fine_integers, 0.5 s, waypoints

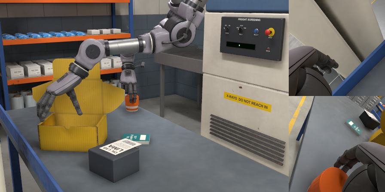R 199 -341 67, 1 -1 -100, 24 97 -1, 80, tips 15 -1 124, 25 94 125, 5 94 125, -11 40 66, -27 37 59. L 600 168 179, 0 0 -100, -100 0 0, 96, tips 15 12 123, 26 -105 124, 5 -106 125, -16 -106 122, -40 -102 103. Base. Camera 700 1215 505, -33 -91 -26, -94 34 -1
19929,-34100,6656,3705,31068,-124,8026,1497,-94,12426,2484,9430,12549,500,9434,12546,-1130,4002,6577,-2701,3743,5923,59967,16802,17918,-22212,22204,-2,9600,1503,1196,12309,2592,-10542,12444,500,-10619,12530,-1612,-10633,12168,-3972,-10202,10318,0,0,0

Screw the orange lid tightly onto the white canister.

19901,-34214,6633,-6665,30676,-117,8032,1505,-173,12430,2497,9374,12550,500,9486,12545,-1150,4000,6587,-2709,3754,5912,59946,16832,17885,-22216,22214,-3,9600,1500,1195,12309,2592,-10540,12444,500,-10617,12531,-1612,-10633,12168,-3972,-10201,10319,12,11,1
